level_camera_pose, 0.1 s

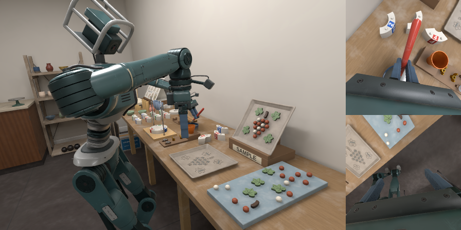R 17 216 613, 0 100 0, 0 0 -100, 110. L 134 418 1380, 39 84 -37, -70 0 -72, 13. Base. Camera 528, -2 27 96, 100 8 0
R504554403500600500500500400110 L534604595539584463430500428013 B500500500

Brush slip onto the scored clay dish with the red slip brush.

L532595586539586466435499424000
